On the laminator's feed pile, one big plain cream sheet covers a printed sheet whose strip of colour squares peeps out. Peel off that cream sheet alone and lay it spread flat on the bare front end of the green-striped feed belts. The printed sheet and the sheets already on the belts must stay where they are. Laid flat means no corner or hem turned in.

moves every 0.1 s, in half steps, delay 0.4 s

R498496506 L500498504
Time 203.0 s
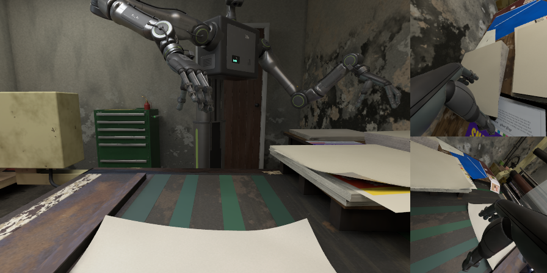C510 R489501417500600500569500427114t518487647i525624648m505625649r485625645l467623622e405405472 L699501509500600500432500573114t518513647i525376648m505376649r485375645l467377622e648493591

hold
Ri501500500r500488501l500497501 L501498503
Ri502500500m502500500r500451492l502474508
Ri503500500r502430465l507437495
Rm502500500r503441437l509429462
Rr502473445l506454446
Rm501500500r501495470l501487457
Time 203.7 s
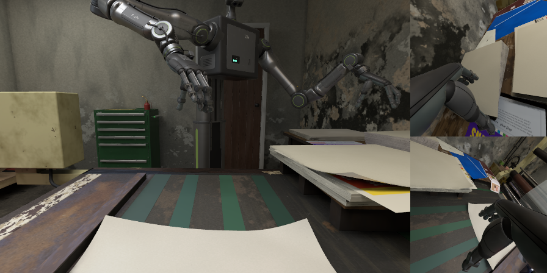C510 R489501417500600500569500427114t518487647i525624648m505625649r485622645l467622623e405405472 L699501509500600500432500573114t518513647i525376648m505376649r485375645l467377622e648493591

Rl500500484
Ri500499500l500502493
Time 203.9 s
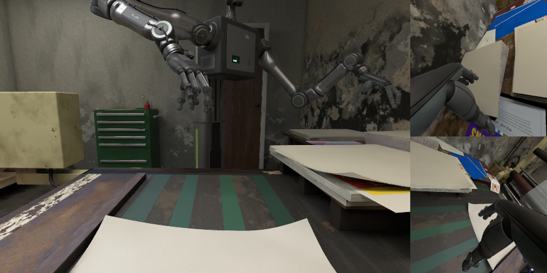C510 R489501417500600500569500427114t518487647i527624649m506625649r485574634l469591630e405405472 L699501509500600500432500573114t518513647i525376648m505376649r485375645l467377622e648493591

R504496500501504498500t500503501i500494501m500496500
R511498494502510494500t500507501i500491501m500493500l501501497
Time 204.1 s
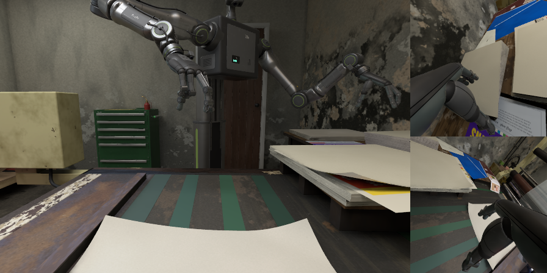C510 R489501417500600500568500427114t518487647i528624648m507625649r488547587l475545591e405405472 L699501509500600500432500573114t518513647i525376648m505376649r485375645l467377622e648493591

R522502485507520490500t500510501i500489500m500490500
R534508477510530487500t500511500i500490500m500490500
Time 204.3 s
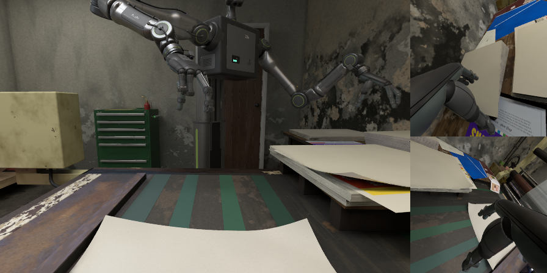C510 R489501417500600500569500427114t518487647i528624648m507625649r488547579l474545575e405405472 L699501509500600500432500573114t518513647i525376648m505376649r485375645l467377622e648493591

R542512472513538484500t500510500i500490500m500489500
R549514471516542483500t500510500i500490500m500489500
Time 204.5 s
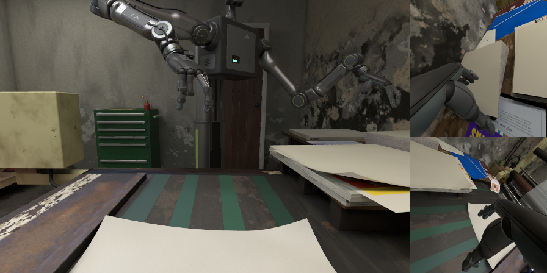C510 R489501417500600501568500427114t518488647i528622649m508624649r488547579l474546572e405405472 L699501509500600500432500573114t518513647i525376648m505376649r485375645l467377622e648493591

R550514469517544481500t500511500i500489500m500489500
R551514468515544480500t500511500i500489500m500489500
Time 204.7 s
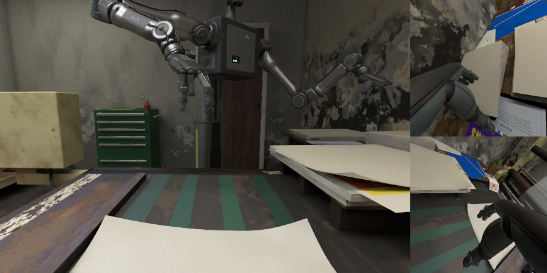C510 R491501416502600502565500424104t518494648i528614650m508618649r488547579l475547571e405410472 L699501509500600500431500573114t518513647i525376648m505376649r485375645l467377622e648493591

R551512468515544480500t500510500i500489500m500489500
R549512467514544482500t500510500i500495500m500490500
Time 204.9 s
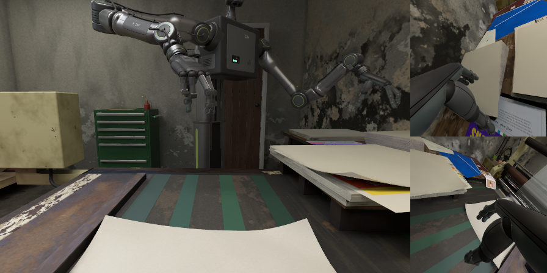C510 R494503413507600505557500418090t518501648i528608649m507611649r488547579l475546571e405421473 L699501509500600500431500573114t518513647i525376648m505376649r485375645l467377622e648493591

R548514469514544482500t500503500i500496500m500495500 L498498504
R548514469514544482500t500502500m500497500
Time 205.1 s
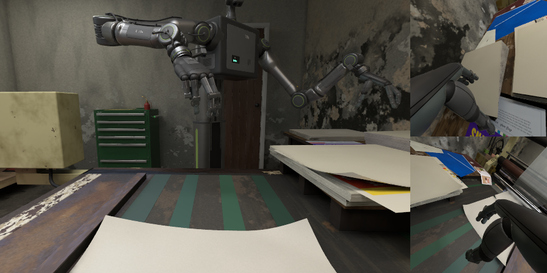C510 R497504411512599508549502413080t518505648i528602649m507605649r488547579l475546571e407432473 L699501508500600500432500573114t518513647i525376648m505376649r485375645l467377622e648493591

R548514469515544480500t500503500
R548514469515544480500t500506499i500497499m500496499r500501499l500500499
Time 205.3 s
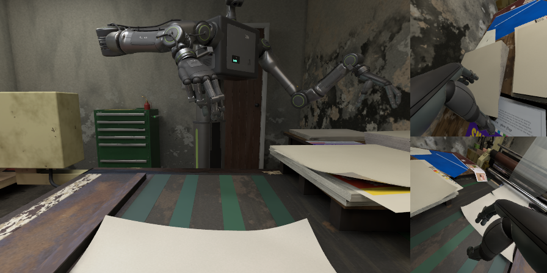C510 R503505408520597512534504406063t518514648i528593649m507597649r488547579l475546571e410441472 L699501508500600500431500573114t518513647i525376648m505376649r485375645l467377622e648493591

R548514469515544480500t500501500i501500500m500499500r500501500l500500499
R549516471514544482500t500502500i500499500m500499500l501500500
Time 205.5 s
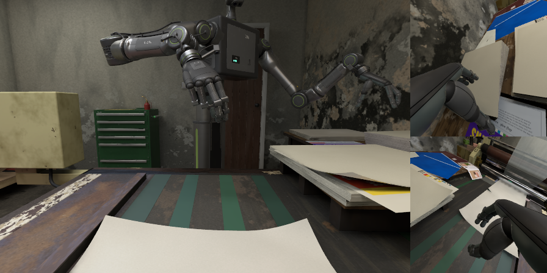C510 R507506406525596513525506403055t518518648i528591649m507592649r488547579l475546571e414449471 L699501509500600500431500573114t518513647i525376648m505376649r485375645l467377622e648493591

R549514471516544483500t500499500i500501500m500501500l500500501
R549516471516544483500i500501500m500501500
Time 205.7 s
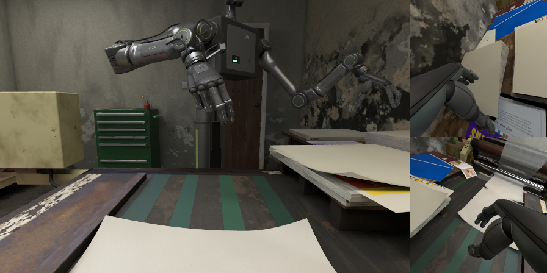C510 R512508402534593514510511401053t518519648i528590649m507591649r488547579l475546571e419456471 L699501509500600500431500573114t518513647i525376648m505376649r485375645l467377622e648493591

R549514471517544481500
R549516471514544482500
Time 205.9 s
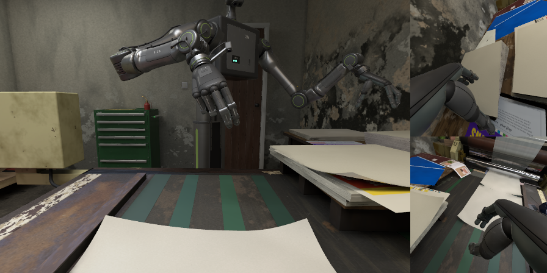C510 R516509399541590513498515401048t518522648i528588649m507589649r488548578l475547570e424462470 L699501509500600500431500573114t518513647i525376648m505376649r485375645l467377622e648493591

R551514472515544480500
R551516472514544482500
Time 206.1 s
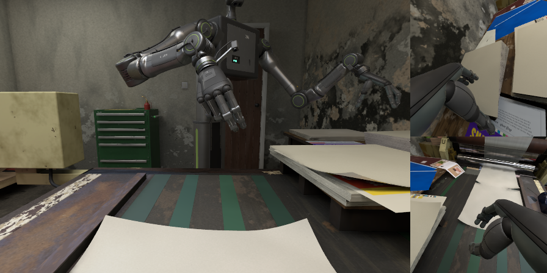C510 R521511396547587512487520403049t518522648i528589649m507589649r488548579l475546571e430468469 L699501509500600500431500573114t518513647i525376648m505376649r485375645l467377622e648493591

R551516472514544482500
R551516472514544482500
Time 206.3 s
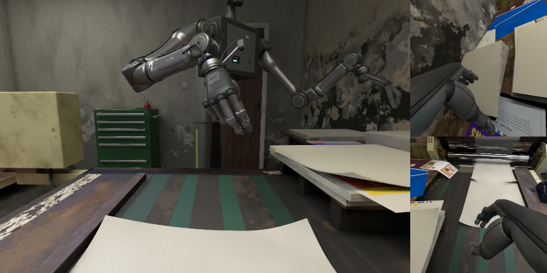C510 R525512393553584510476526407050t518522648i528589649m507590649r488548579l474547571e436473468 L699501509500600500431500573114t518513647i525376648m505376649r485375645l467377622e648493591

R549514471515544480500
R551514472517544481500
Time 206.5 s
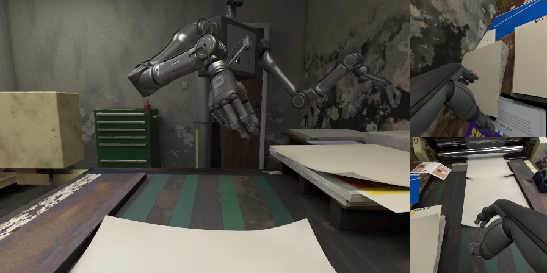C510 R529513391557582507468530410050t518521648i528590649m507590649r488548579l474547571e442477467 L699501509500600500431500573114t518513647i525376648m505376649r485375645l467377622e648493591

R551514472517544481500
R553514473516544483500
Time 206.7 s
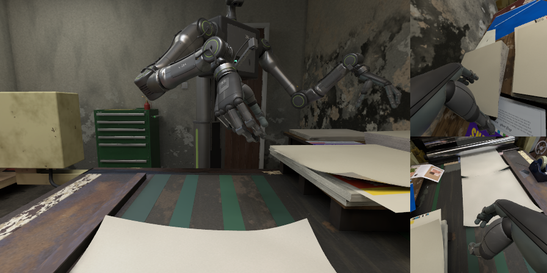C510 R534515388564577502457538418050t518521648i528590649m507590649r488548579l474547571e448480466 L699501509500600500431500573114t518513647i525376648m505376649r485375645l467377622e648493591

R553514473514544482500
R552514475514544482500
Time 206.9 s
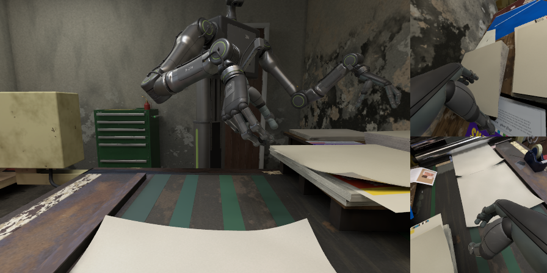C510 R539516385568573497449544426050t518521648i528590649m507590649r488548579l474547571e454483465 L699501509500600500431500573114t518513647i525376648m505376649r485375645l467377622e648493591

R552516475514544482500
R552514475517544481500
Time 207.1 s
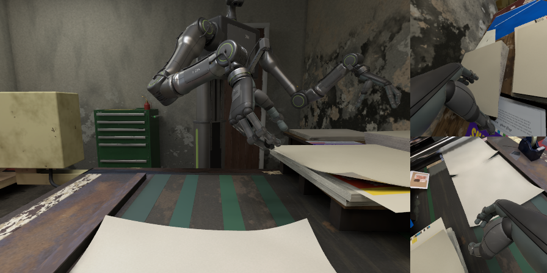C510 R543517382571570492443551436050t518521648i528590649m507590649r488548579l474547571e461485464 L699501509500600500431500573114t518513647i525376648m505376649r485375645l467377622e648493591

R553514473517544481500
R553514473517544481500
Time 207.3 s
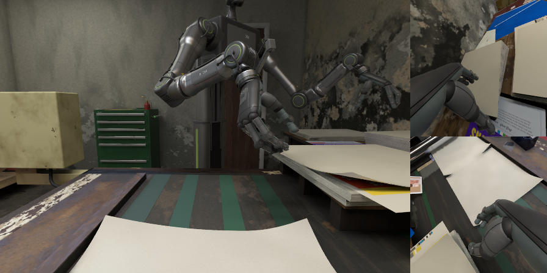C510 R548519379573567486438557446050t518521648i528590649m507590649r488548579l474547571e467486463 L699501509500600500431500573114t518513647i525376648m505376649r485375645l467377622e648493591

R557522470514542482500
R560534467513538486500
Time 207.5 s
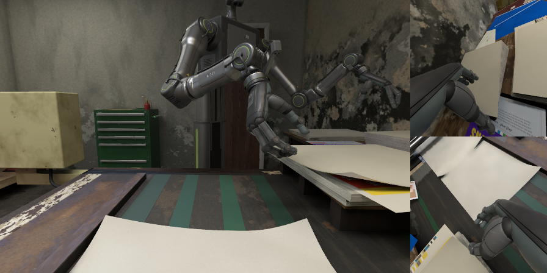C510 R551520377574564481436561454050t518521648i528590649m507590649r488548579l474547571e473487463 L699501509500600500431500573114t518513647i525376648m505376649r485375645l467377622e648493591

R560542467509528489500
R551544472
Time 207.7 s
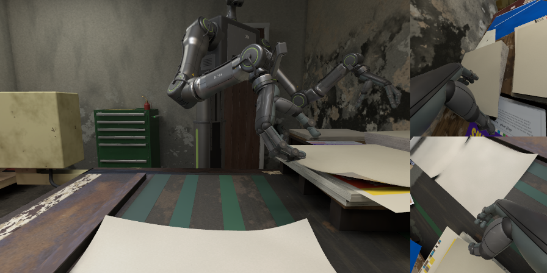C510 R557521374575560473434568468050t518521648i528590649m507590649r488548579l474547571e480487462 L699501509500600500431500573114t518513647i525376648m505376649r485375645l467377622e648493591

R535534480
R517518492500502500500
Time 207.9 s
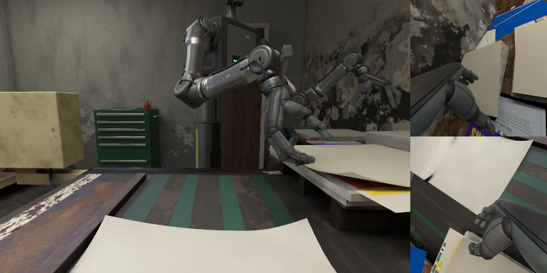C510 R561523371575557466435573480050t518521648i528590649m507590649r488548579l474547571e486487460 L699501509500600500431500573114t518513647i525376648m505376649r485375645l467377622e648493591

hold
hold
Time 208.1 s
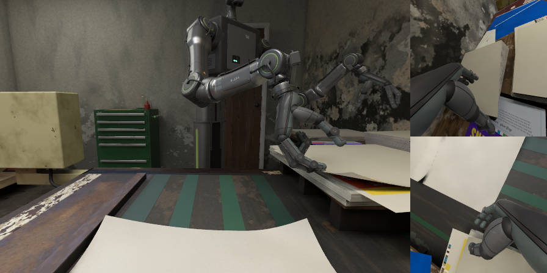C510 R565526368574556462436575487050t518521648i528590649m507590649r488548579l474547571e494486459 L699501509500600500431500573114t518513647i525376648m505376649r485375645l467377622e648493591

hold
R499498502
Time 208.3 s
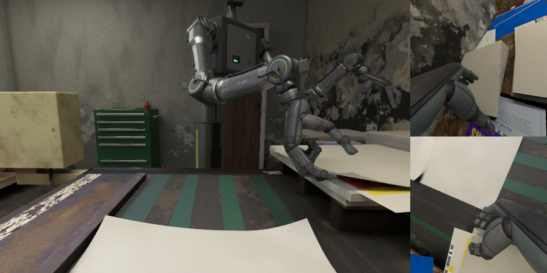C510 R570530365573555460437577491050t518521648i528590649m507590649r488548579l474547571e499485459 L699501508500600500431500573114t518513647i525376648m505376649r485375645l467377622e648493591

R501498503t500502500i500498500m500498500
R506500507t500505500i500495500m500495500
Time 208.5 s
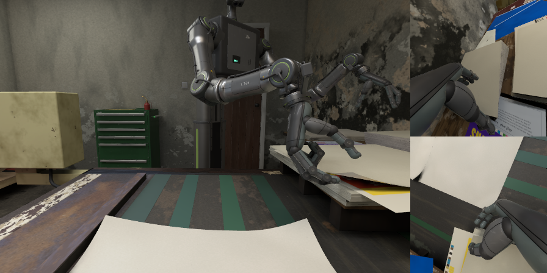C510 R571532364573555460437577491050t518521648i528590649m507590649r488548579l474547571e500485459 L699501508500600500432500573114t518513647i525376648m505376649r485375645l467377622e648493591

R512502512
R522502520t500504500i500495500m500495500
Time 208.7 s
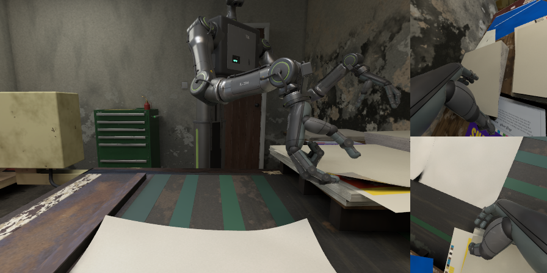C510 R571531364573555459436577491050t518521648i528590649m507590649r488548579l474547571e500485459 L699501509500600500431500573114t518513647i525376648m505376649r485375645l467377622e648493591

R530502526t500503500i500495500m500495500
R539500530t500503500i500495500m500495500
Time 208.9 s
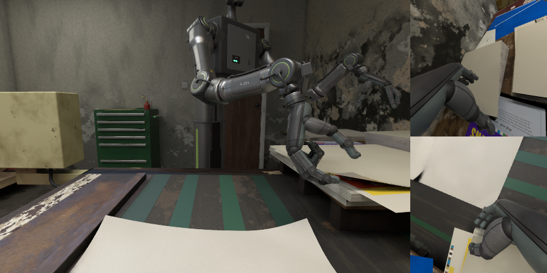C510 R571532364573556459436577491050t518521648i528590649m507590649r488548579l474547571e500485459 L699501509500600500431500573114t518513647i525376648m505376649r485375645l467377622e648493591

R541500531t500503500i500495500m500495500
R539498530t499504500i500495500m500495500
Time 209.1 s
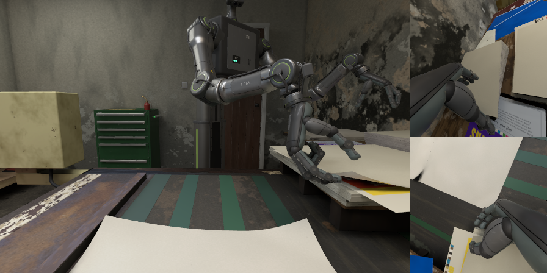C510 R572532365573556459436577491043t518525648i528586649m507586649r488548579l474547571e501485459 L699501509500600500431500573114t518513647i525376648m505376649r485375645l467377622e648493591

R534498528t499504500i500495500m500495500
R525496522t500504500i500495500m500495500
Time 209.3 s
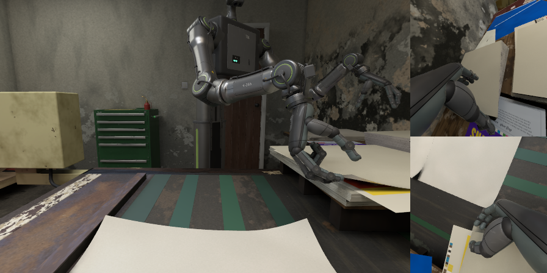C510 R574532367573556459436577491038t518527648i528583649m507583649r488548579l474547571e502486460 L699501509500600500431500573114t518513647i525376648m505376649r485375645l467377622e648493591

R519496517t500504500i500495500m500495500
R510494511t500504500i500495500m500495500
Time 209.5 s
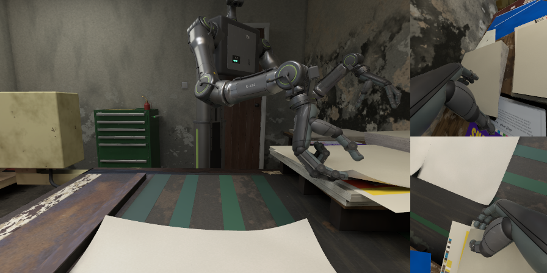C510 R576533368573556459436577491034t518528648i528580649m507580649r488548579l474547571e504487461 L699501509500600500431500573114t518513647i525376648m505376649r485375645l467377622e648493591

R506494507t500504500i500495500m500495500
R502494505t500504500i500494500m500495500
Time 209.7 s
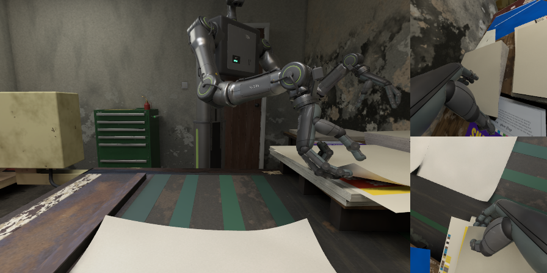C510 R580533371572556459436577491027t518531648i528576649m507577649r488548579l474547571e506488463 L699501509500600500431500573114t518513647i525376648m505376649r485375645l467377622e648493591

R500494504t500505500i500494500m500495500
R500492504t500505500i500494500m500495500
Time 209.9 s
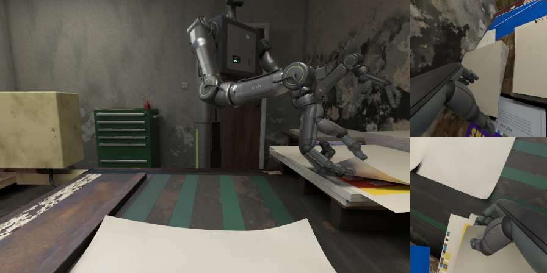C510 R582533372572556459436577491022t518533648i528573649m507574649r488548579l474547571e508488464 L699501509500600500432500573114t518513647i525376648m505376649r485375645l467377622e648493591

Rt500505500i500494500m500495500
R501492503t500505500i500494500m500494500
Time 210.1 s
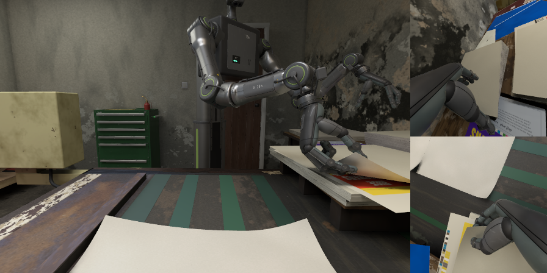C510 R583532373572556459436577491017t518536648i529570649m507571649r488548579l474547571e508488464 L699501509500600500432500573114t518513647i525376648m505376649r485375645l467377622e648493591

Rt500505500i499494499m500494500
R500492504t500505500m500494499
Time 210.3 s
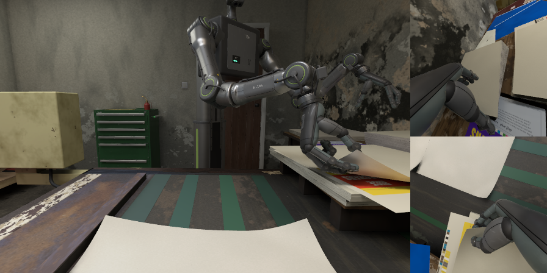C510 R583532373573556459436577491011t518538648i529566650m507568649r488548579l474547571e508488464 L699501509500600500431500573114t518513647i525376648m505376649r485375645l467377622e648493591

R498492506t500507500m500495499
R494484508t500504499m500497499
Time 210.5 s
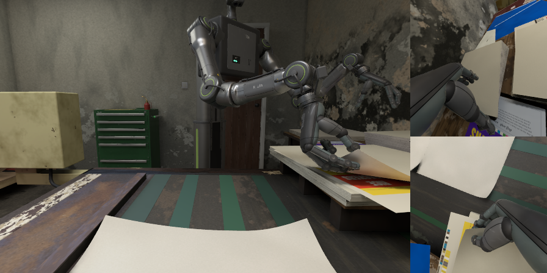C510 R583532373573556459436577491006t518541648i529564650m507566649r488548579l474547571e508488464 L699501509500600500431500573114t518513647i525376648m505376649r485375645l467377622e648493591

R489476510t501520493i497490496m499489494r500500498l501500498
R482464516t503535485i495483493m498482490r500500496l501500497
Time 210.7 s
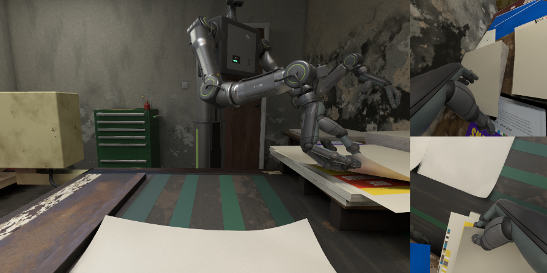C510 R583531373573556459436577491000t518543648i529560650m508562650r488548579l474547571e508488464 L699501509500600500431500573114t518513647i525376648m505376649r485375645l467377622e648493591

R476454520t505544479i493479490m497478487
R473448523r500500496l501501497
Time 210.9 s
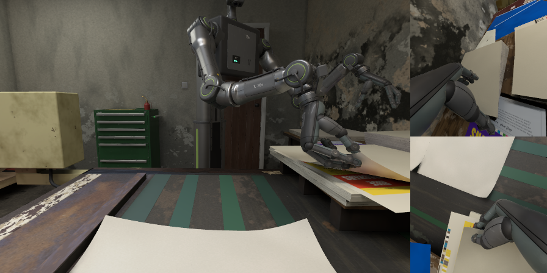C510 R583531373573556459436577491000t518543649i529560650m508561651r488548579l474547571e508488464 L699501509500600500431500573114t518513647i525376648m505376649r485375645l467377622e648493591

R473448523i491481491r500500497l501501497
R476456520r500500497l501501497
